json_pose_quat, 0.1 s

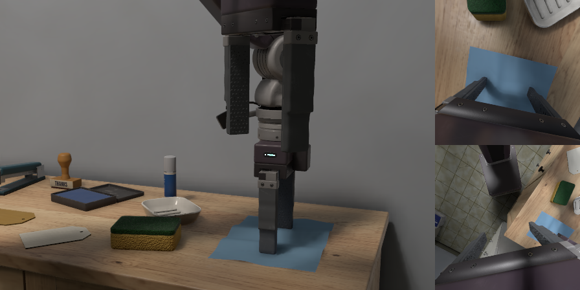R 406 -22 963, 0 0 -100, 0 100 0, 110. L 541 179 773, 0 0 -100, 67 74 0, 106. Camera 154 -489 1038, 39 91 -17, 92 -40 0
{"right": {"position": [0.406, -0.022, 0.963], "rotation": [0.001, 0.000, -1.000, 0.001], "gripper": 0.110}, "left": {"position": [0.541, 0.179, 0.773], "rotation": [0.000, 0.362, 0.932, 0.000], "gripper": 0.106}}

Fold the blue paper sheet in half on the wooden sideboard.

{"left": {"position": [0.540, 0.179, 0.769], "rotation": [-0.001, 0.362, 0.932, 0.000], "gripper": 0.096}}
